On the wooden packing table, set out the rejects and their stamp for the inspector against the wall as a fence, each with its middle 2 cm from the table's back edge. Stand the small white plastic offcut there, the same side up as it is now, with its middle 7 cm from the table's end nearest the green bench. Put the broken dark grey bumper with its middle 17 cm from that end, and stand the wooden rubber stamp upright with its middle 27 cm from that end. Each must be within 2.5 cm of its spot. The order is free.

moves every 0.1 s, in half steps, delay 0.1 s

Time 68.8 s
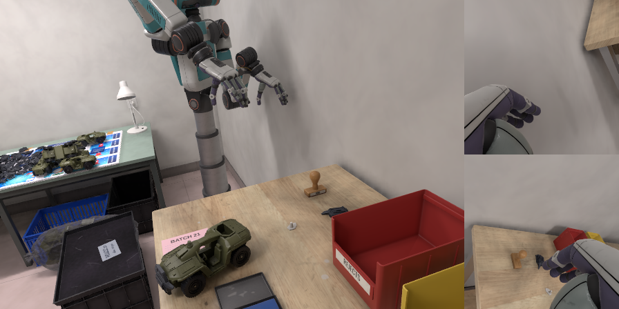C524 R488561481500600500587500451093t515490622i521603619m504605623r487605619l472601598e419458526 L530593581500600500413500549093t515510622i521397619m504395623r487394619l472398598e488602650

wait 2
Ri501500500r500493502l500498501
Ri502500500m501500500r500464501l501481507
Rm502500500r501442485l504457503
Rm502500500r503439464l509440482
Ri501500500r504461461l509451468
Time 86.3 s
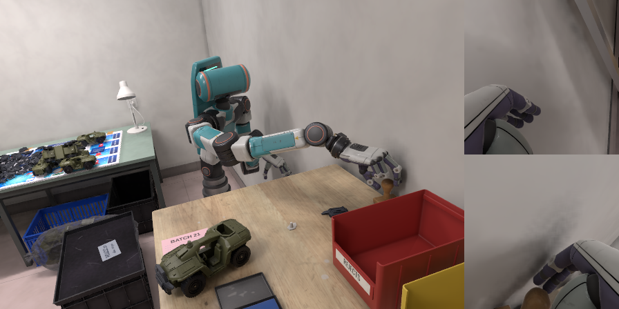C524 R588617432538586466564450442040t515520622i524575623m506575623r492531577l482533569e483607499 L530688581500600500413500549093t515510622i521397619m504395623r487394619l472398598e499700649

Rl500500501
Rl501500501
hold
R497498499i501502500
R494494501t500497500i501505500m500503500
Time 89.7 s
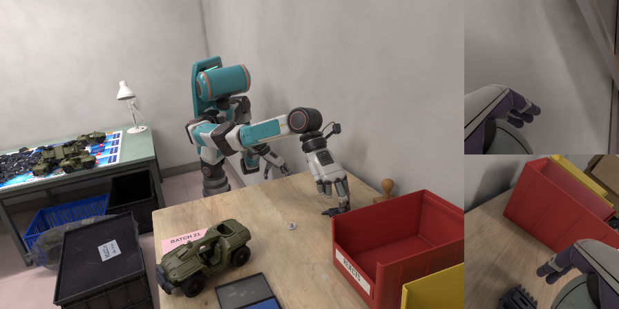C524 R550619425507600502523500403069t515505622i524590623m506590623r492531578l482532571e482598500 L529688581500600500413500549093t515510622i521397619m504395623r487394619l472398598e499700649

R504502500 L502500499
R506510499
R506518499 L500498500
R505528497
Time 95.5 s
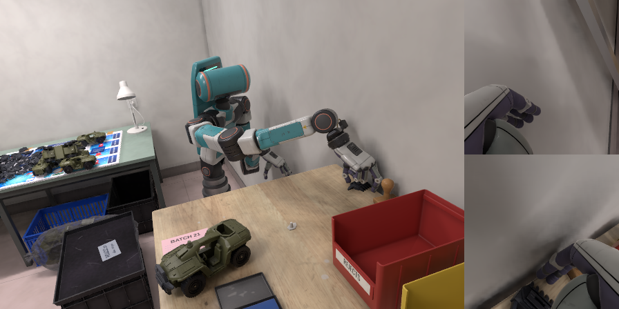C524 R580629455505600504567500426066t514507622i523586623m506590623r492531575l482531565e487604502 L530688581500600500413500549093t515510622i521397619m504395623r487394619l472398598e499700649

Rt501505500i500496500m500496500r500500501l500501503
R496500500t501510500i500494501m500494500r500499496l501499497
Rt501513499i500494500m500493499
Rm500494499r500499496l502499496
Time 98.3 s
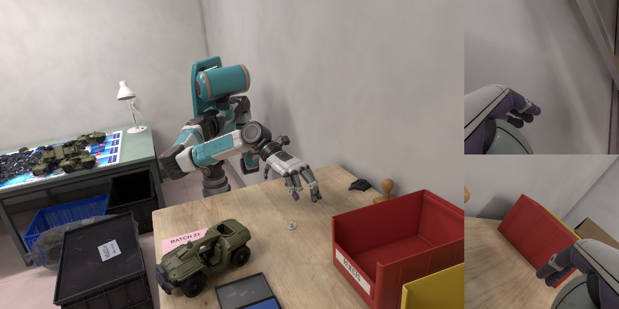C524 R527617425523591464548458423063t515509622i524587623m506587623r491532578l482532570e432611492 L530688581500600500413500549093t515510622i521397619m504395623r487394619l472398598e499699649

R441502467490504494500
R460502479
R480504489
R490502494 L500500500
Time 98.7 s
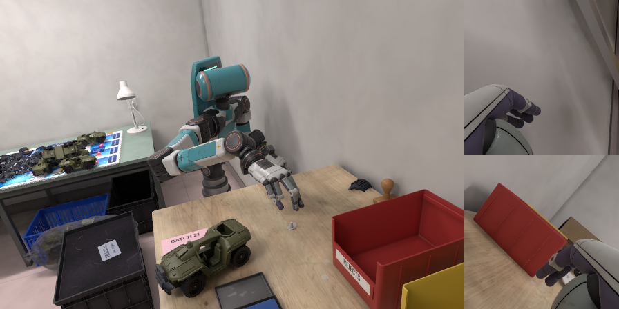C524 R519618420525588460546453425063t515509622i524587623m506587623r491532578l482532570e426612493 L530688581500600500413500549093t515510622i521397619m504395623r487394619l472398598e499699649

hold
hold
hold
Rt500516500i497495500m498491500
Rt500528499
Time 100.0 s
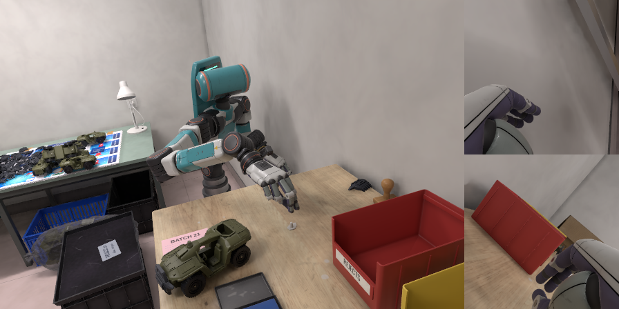C524 R518618419524588460546453424011t518553616i521580623m504578623r491532578l482532570e425612493 L530688581500600500413500549093t515510622i521397619m504395623r487394619l472398598e499699649

hold
R501512502
R502524503
R501536502
R499542503
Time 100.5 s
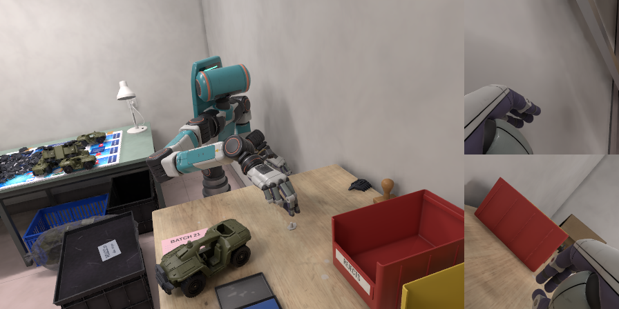C524 R518622420524588460546453424011t518553616i521580623m504578623r491532578l482532570e424613494 L530688581500600500413500549093t515510622i521397619m504395623r487394619l472398598e499699649

R498534501
R496520500
R500516500
R503516501 L502500499
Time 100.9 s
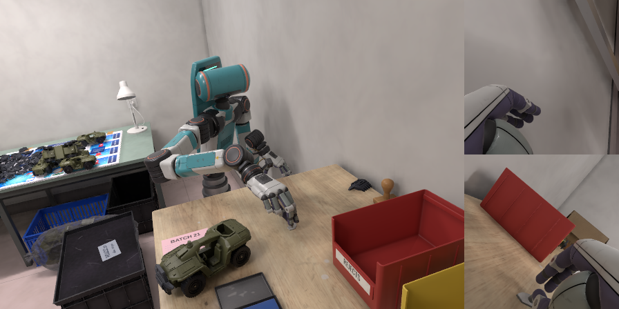C524 R517629420524588460545453424011t518553616i521580623m504578623r491532578l482532570e422614494 L529688581500600500413500549093t515510622i521397619m504395623r487394619l472398598e499699649

R504508502
L500498500
R500498500
R497498499
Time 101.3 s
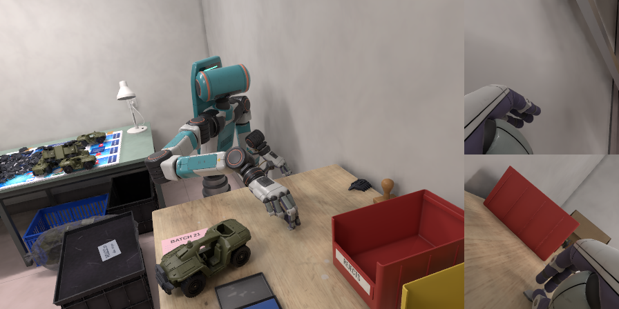C524 R518630420524588460546453424011t518553616i521580623m504578623r491532578l482532570e422614494 L530688581500600500413500549093t515510622i521397619m504395623r487394619l472398598e499699649

hold
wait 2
R497498499
hold
hold
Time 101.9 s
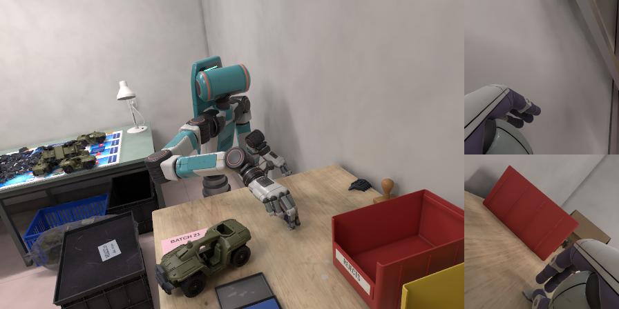C524 R518630419524588460546453424011t518553616i521580623m504578623r491532578l482532570e422614494 L530688581500600500413500549093t515510622i521397619m504395623r487394619l472398598e499699649

hold
Ri500491500m500493501
hold
Ri500491500m500492500
Ri500495500m500492499
hold
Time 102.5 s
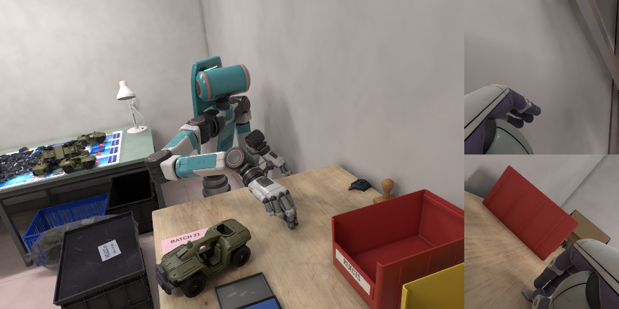C524 R518630419524588460546453424002t518553616i521571623m504570624r491532578l482532570e422614494 L530688581500600500413500549093t515510622i521397619m504395623r487394619l472398598e499699649

hold
hold
R498500501
hold
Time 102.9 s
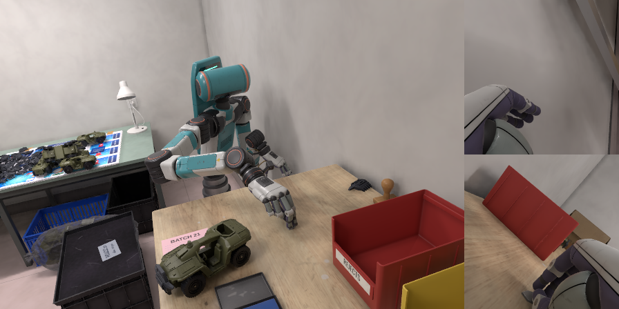C524 R518630419524588460546453424000t518553616i521569623m504566623r491532578l482532570e422614494 L530688581500600500413500549093t515510622i521397619m504395623r487394619l472398598e499699649

hold
Rt500499500
Rm499499500
hold
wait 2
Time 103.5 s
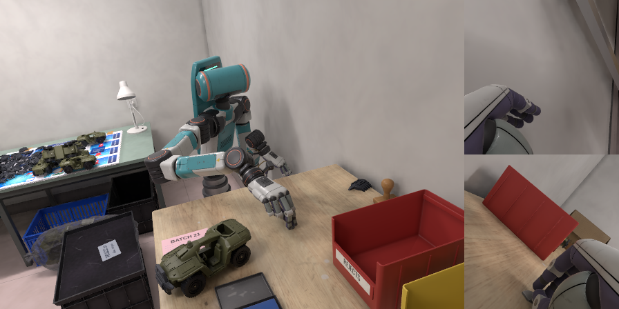C524 R518630419524588460546453424000t518552616i521569623m504565623r491532578l482532570e422614494 L530688581500600500413500549093t515510622i521397619m504395623r487394619l472398598e499699649

R502498499m501500500
hold
Rt500501500
hold
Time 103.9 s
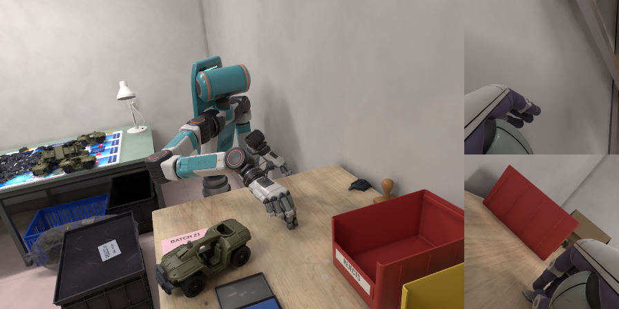C524 R518630419524588460546453424000t518552616i521569623m504565623r491532578l482532570e422614494 L530688581500600500413500549093t515510622i521397619m504395623r487394619l472398598e499699649

R500500500 L500500500
R497500499m499501500
R497500502
R502498508
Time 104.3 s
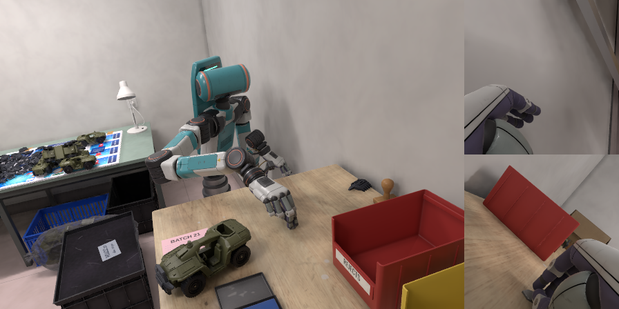C524 R518630419524588460546453424000t518553616i521569623m504565623r491532578l482532570e422614494 L530688581500600500413500549093t515510622i521397619m504395623r487394619l472398598e499699649

R511498515
R522498526m501500500
R535498540
R548498555500498500500e518496494
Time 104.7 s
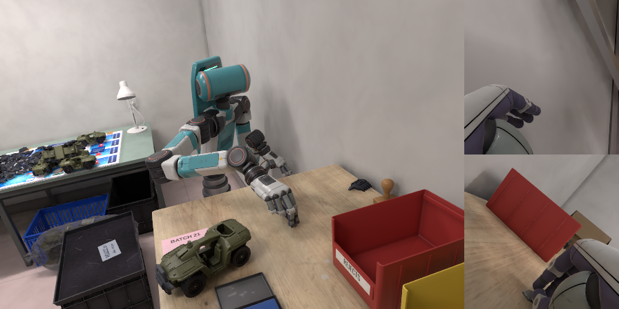C524 R520630422524588460546453424000t518553616i521569623m503566623r491532578l482532570e423614494 L530688581500600500413500549093t515510622i521397619m504395623r487394619l472398598e499699649

R557500566m500499500e528494493
R561498573500496500500
R566498577
R566500577500496500500m500499499 L500500500
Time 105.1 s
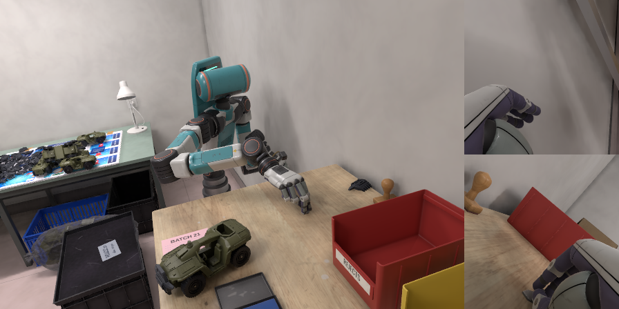C524 R532630436525588460547453425000t518553616i521569623m504565623r491532578l482532570e429614492 L530688581500600500413500549093t515510622i521397619m504395623r487394619l472398598e499699649

R567500579500496500500
R564498578500496500500e554496494
R566498577500496500500
R566498577500496500500t500499500m500500501
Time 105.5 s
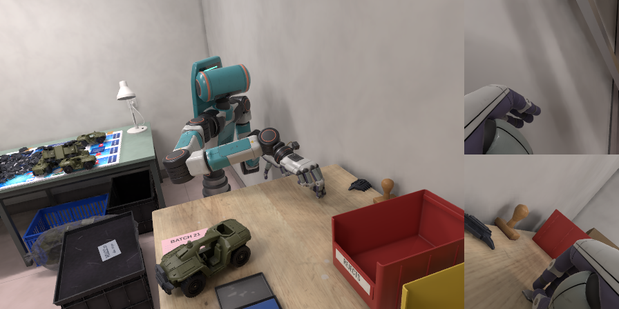C524 R547630454526588461549453427000t518553616i521569623m504565622r491532578l482532570e440614491 L530688581500600500413500549093t515510622i521397619m504395623r487394619l472398598e499700649

R564498578500496500500
R562498575500496500500
R558498568e566494506
R548500558500498500500t500501500
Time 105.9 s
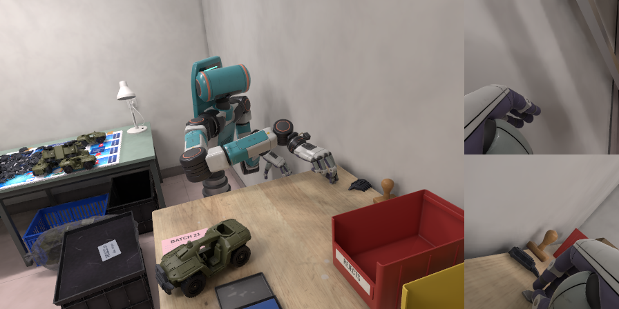C524 R561630471528588462551453428000t518552616i521569623m504565623r491532578l482532570e455615491 L530688581500600500413500549093t515510622i521397619m504395623r487394619l472398598e499699649

R535498544
R522498529
R515500517
R509500508
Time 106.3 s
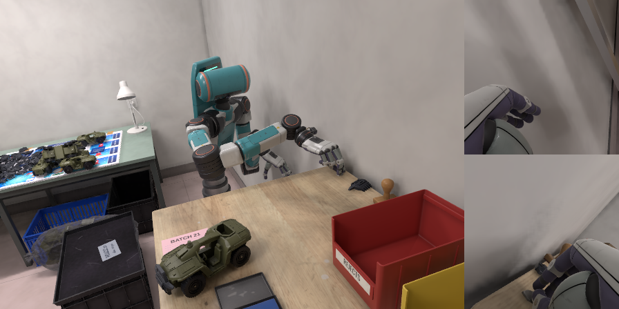C524 R569630481528588462551453428000t518553616i521569623m504565623r491532578l482532570e464614493 L529688581500600500413500549093t515510622i521397619m504395623r487394619l472398598e499700649

R505498504
hold
hold
hold
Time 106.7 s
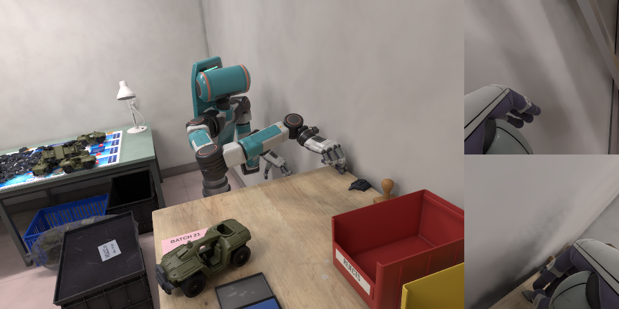C524 R571630482528588462552453428000t518553616i521569623m504565623r491532578l482532570e466614493 L530688581500600500413500549093t515510622i521397619m504395623r487394619l472398598e499700649

hold
R495498499
hold
hold
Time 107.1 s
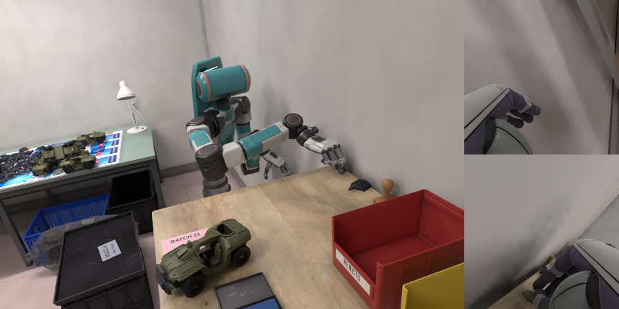C524 R570630482528588462552453429000t518553616i521569623m504565623r491532578l482532570e466614493 L530688581500600500413500549093t515510622i521397619m504395623r487394619l472398598e499700649

R498500501
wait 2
Ri500506500
Ri500508500
Ri500509500
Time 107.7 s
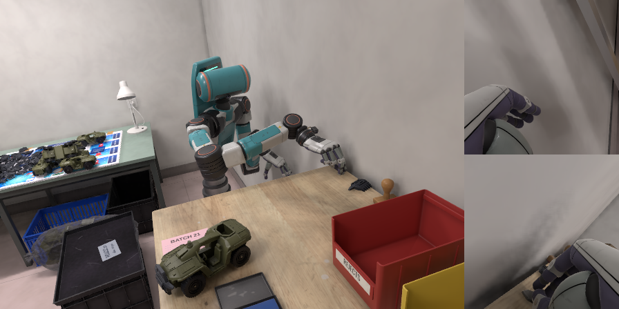C524 R570630482528588462552453429000t518553616i521570623m504565623r491532578l482532570e466614493 L530688581500600500413500549093t515510622i521397619m504395623r487394619l472398598e499700649

Ri500510500
hold
hold
hold
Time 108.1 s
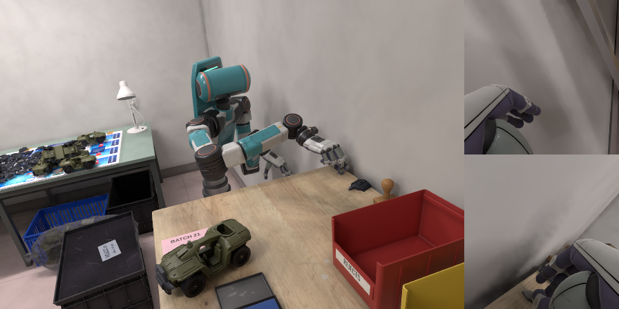C524 R570630482528588462552453428006t518553616i521582623m504565623r491532578l482532570e466614493 L530688581500600500413500549093t515510622i521397619m504395623r487394619l472398598e499700649

hold
hold
hold
hold
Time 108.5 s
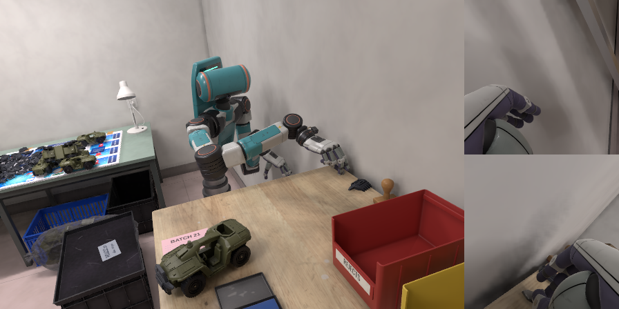C524 R570630482528588462552453428006t518553616i521583623m504565623r491532578l482532570e466614493 L530688581500600500413500549093t515510622i521397619m504395623r487394619l472398598e499700649

R501498502
hold
hold
hold
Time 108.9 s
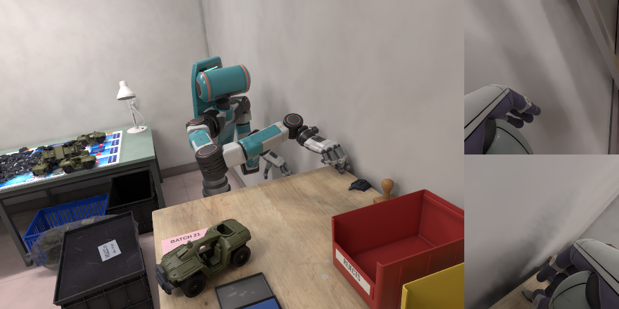C524 R571630482528588462552453429006t518553616i521583623m504565623r491532578l482532570e466614493 L530688581500600500413500549093t515510622i521397619m504395623r487394619l472398598e499700649

hold
R497496499
R496492500
R497484502
